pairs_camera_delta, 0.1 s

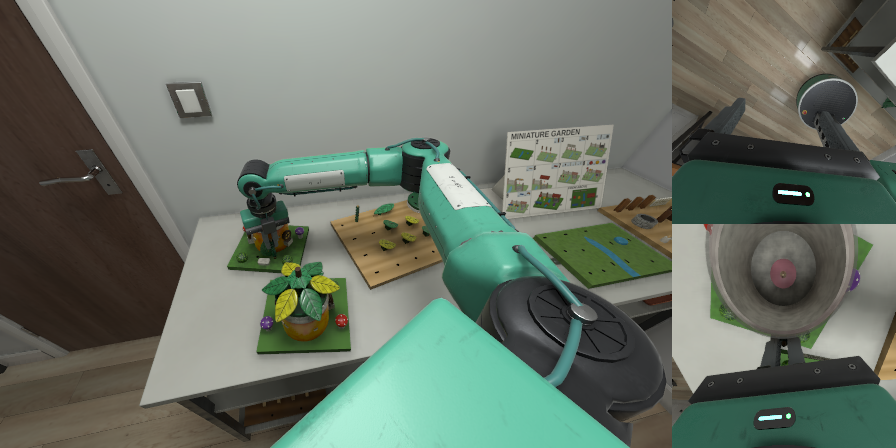R -183 54 701, -1 74 67, 90 -28 32, 11. L -584 308 75, 0 74 67, 79 -41 46, 110. Base. Head -38 42. Camera 593, 0 -74 -67

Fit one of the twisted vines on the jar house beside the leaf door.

R: position x=+0 y=+3 z=+3 grip=-10 | L: position x=+0 y=+0 z=+0 | base forward=+0 left=+0 turn_left=+0.0
